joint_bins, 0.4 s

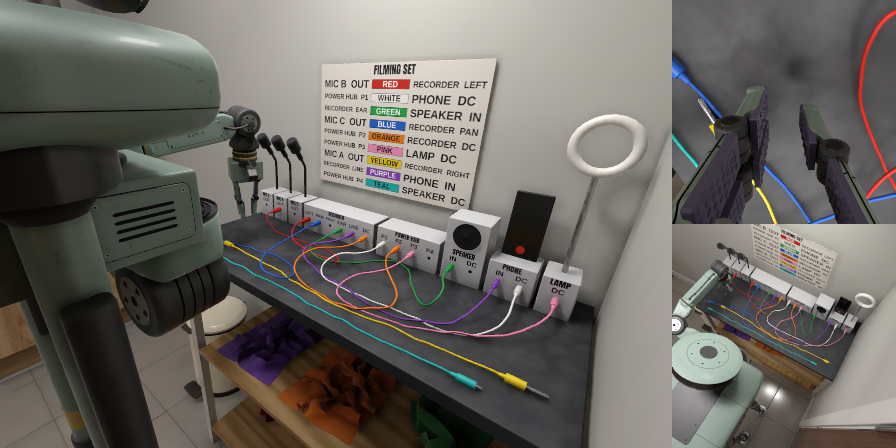R joints -95 107 76 103 -103 -98 -77, 592 335 937, 4 10 -99, 92 -39 0, 22. Torso joints 584. Base. Camera 59 -414 1252, 73 58 -37, 63 -78 3

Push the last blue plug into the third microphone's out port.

112 129 135 129 129 132 90 47 128 128 128 128
